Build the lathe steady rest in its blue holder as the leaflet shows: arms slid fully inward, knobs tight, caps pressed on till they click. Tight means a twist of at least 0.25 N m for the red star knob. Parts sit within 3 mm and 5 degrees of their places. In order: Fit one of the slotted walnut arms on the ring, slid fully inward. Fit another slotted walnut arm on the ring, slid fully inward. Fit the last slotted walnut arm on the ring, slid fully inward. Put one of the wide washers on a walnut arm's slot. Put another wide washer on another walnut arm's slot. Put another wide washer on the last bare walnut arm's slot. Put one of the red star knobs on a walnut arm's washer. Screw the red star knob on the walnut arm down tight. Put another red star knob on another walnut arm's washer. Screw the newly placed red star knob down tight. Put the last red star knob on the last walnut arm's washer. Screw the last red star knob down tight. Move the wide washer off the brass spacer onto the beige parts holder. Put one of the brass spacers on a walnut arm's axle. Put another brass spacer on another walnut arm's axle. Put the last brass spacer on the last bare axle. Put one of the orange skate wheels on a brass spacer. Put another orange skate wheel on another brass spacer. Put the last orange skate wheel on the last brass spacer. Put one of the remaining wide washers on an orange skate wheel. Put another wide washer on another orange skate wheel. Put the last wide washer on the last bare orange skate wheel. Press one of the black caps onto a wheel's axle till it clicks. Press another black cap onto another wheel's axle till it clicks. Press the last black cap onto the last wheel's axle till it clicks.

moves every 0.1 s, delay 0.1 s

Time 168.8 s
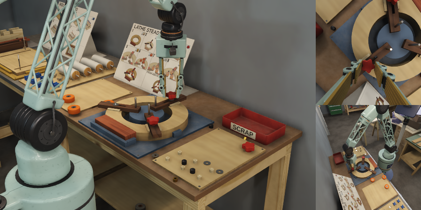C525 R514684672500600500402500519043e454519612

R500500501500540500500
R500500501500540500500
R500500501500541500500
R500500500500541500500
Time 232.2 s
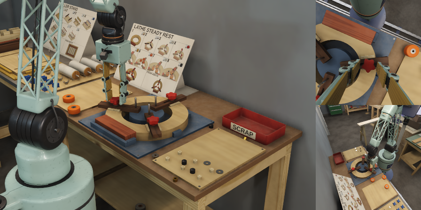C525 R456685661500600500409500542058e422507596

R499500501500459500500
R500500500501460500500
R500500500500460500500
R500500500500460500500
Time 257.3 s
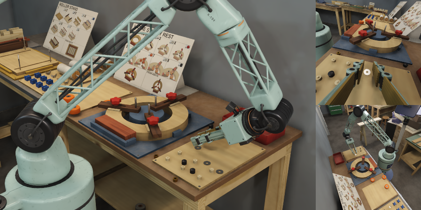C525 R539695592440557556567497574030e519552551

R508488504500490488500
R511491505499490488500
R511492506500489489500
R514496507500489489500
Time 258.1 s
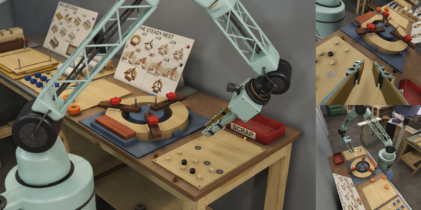C525 R550688597448577537533478592030e508541565

R518500508499488490500
R519500509499488490500
R519500509498487491500
R518499509498487491500
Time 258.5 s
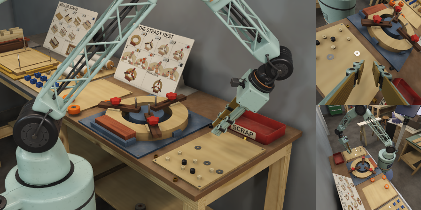C525 R558688601453584527512476596030e507541572

R518500510498487491500
R519500509498487491500
R519500509497487492500
R518500509497487493500
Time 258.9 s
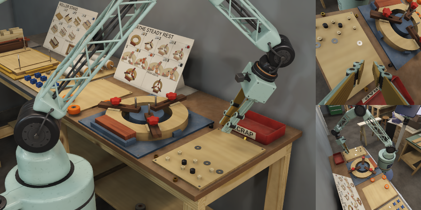C525 R566688605459590515489479597030e507541579

R518500510497487493500
R519501509497486493500
R518500509497486494500
R518500509497486494500
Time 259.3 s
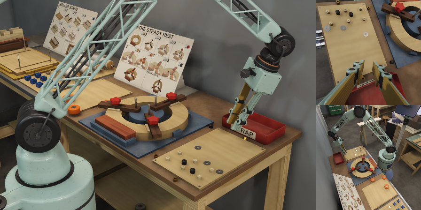C525 R573688608465594505470484594030e507542584

R518500509496486495500
R519500509495486495500
R519501509495486495500
R517500508496486496500
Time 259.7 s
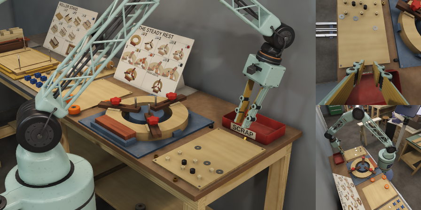C525 R582688613472596491448493585030e509546593

R516500508496487497500
R512500506496491497500
R508499504498494497500
R504500501499497498500
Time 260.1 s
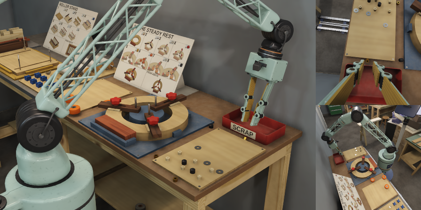C525 R588687616477596482435499576030e510548598

hold
hold
R499500500
hold
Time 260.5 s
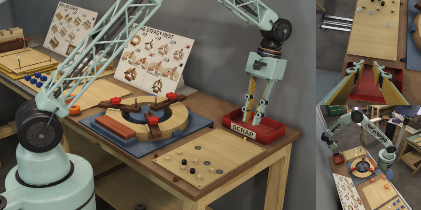C525 R589687616479596481433500574030e510548598

hold
R496505496500499501496
R491512492
R487518488499499501500
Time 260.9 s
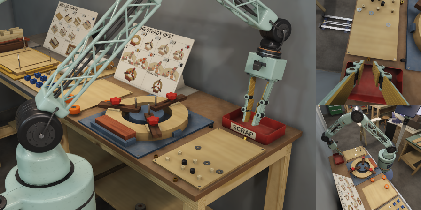C525 R588689615479596481432500574026e510548598

R485520487
R489522490
R494528494
R499530499
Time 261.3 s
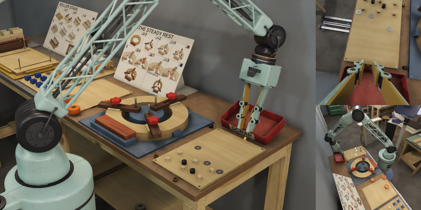C525 R583692610479596480432500573027e508546596

R499516500
R498500499500500501500
hold
hold
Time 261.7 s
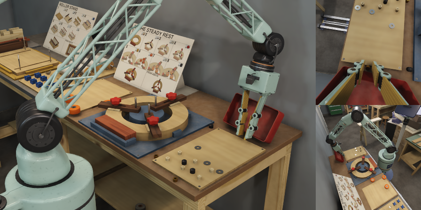C525 R582699610479596480432500573026e510548597

hold
hold
hold
hold
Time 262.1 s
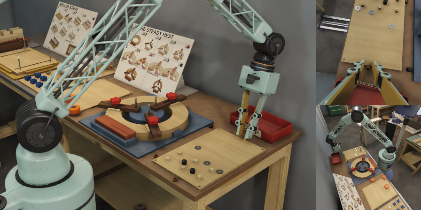C525 R582699610479596480432500573026e510548597

hold
R501501501499500501500
R502503502497500503500
R503505503495500505500
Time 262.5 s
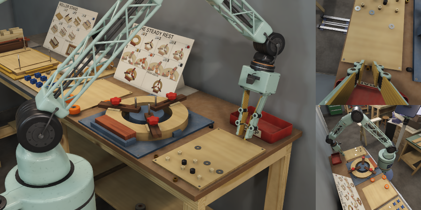C525 R582699610478595480432500573026e510548597

R504506503495500506500
R503506503496500504500
R501507501498500502500
R500504501499499501500
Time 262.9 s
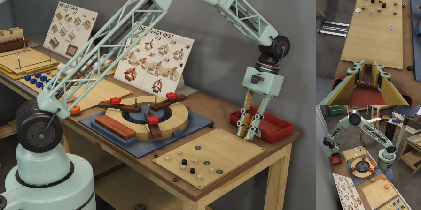C525 R584701611471592473432500573026e517556602

hold
hold
R500500499500500500481
R500500500
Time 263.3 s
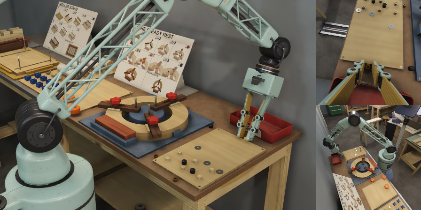C525 R584702612471592473431500573026e517557602

hold
hold
hold
hold
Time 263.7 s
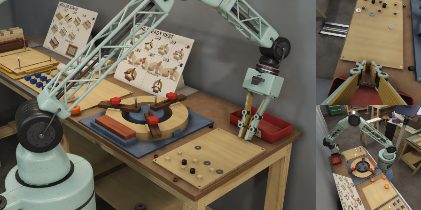C525 R584702612471592473431500573015e517557602

R500498500
R500489500
R500480500
R500476500
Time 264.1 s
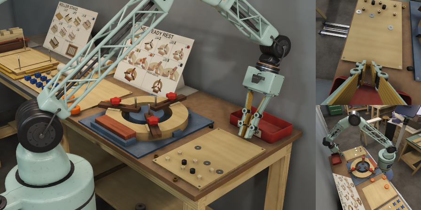C525 R584699612471592473431500573015e517556602

R501478500
R500487500
hold
R500501500
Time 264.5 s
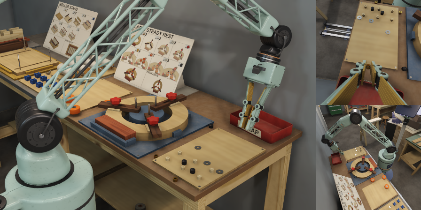C525 R584691612471592473431500573015e513552601

hold
R498500501
R490498504502499500500
R480494510504496499500
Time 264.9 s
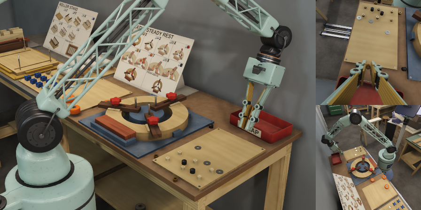C525 R582691612471592473431499572015e512551601

R468488516506494498500
R459485521508492497500
R454484523509491498500
R452484525509491498500
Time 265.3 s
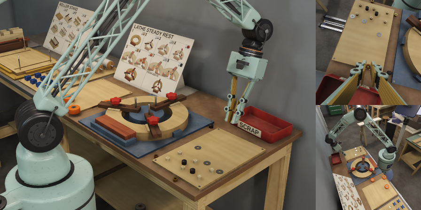C525 R568687619477595478424496564015e501541601

R451484525509491499500
R451484524510491499500
R452484524510491499500
R451483524509491499500
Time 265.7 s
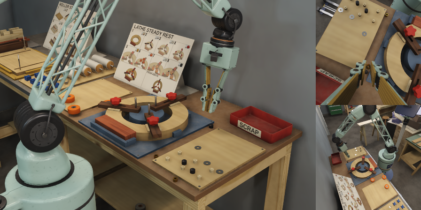C525 R544679631485598489414493550015e474523598

R451484525509491498500
R451484525509491498500
R452484524508490498500
R452484524508490498500
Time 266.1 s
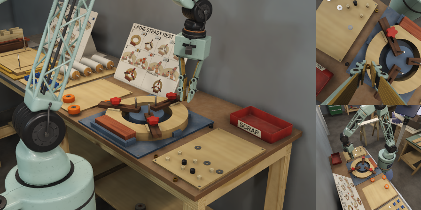C525 R526673641492600497408494538015e458516595

R451485525508490498500
R452488525509489497500
R457499522509489496500
R465511517509489496500
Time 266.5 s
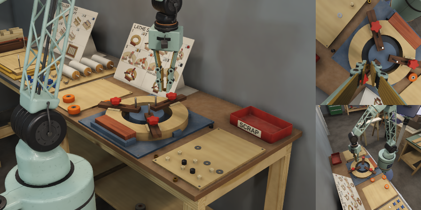C525 R503669652500600507402499520015e434508588

R481518510507492498500
R494518504504496500500
R500512501
hold
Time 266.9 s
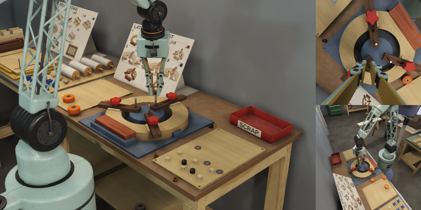C525 R497676655502599514401500512015e434508588

hold
hold
R501502501
R502503502
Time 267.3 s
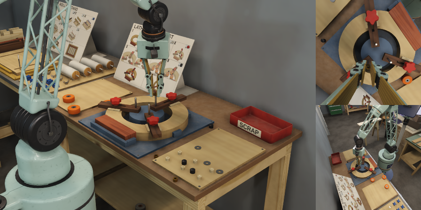C525 R497676655502599514401500512015e434508588

R502505502
R500505501
R500504500
hold
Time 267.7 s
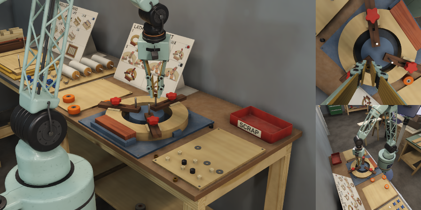C525 R498678655502599514401500512015e435508590

hold
hold
R500506500
R500513500
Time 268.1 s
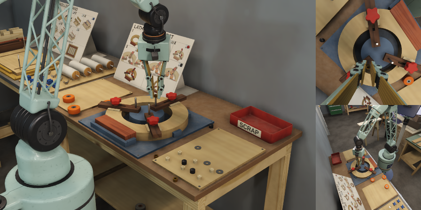C525 R498678655501599514401500512015e436508590

R501519500
R501520500
R500516499
R500511500
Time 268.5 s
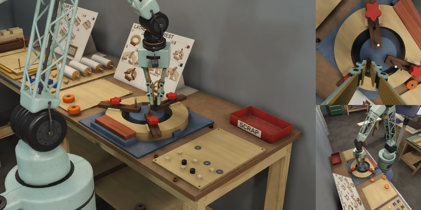C525 R498686655501599514401499512014e440510594

R500505500
hold
hold
R500500500500500500510
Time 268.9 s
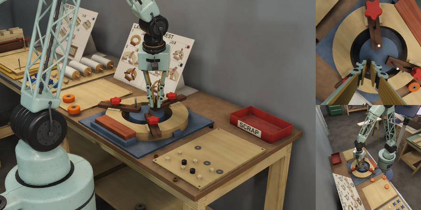C525 R498688655502599514401500512014e442511596

hold
hold
hold
R500498500
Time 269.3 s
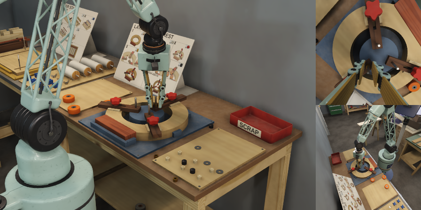C525 R498688655502599514401500512025e442511596

R500489500
R500478499500500500505
R501464498500502500500
R502458493499504501500
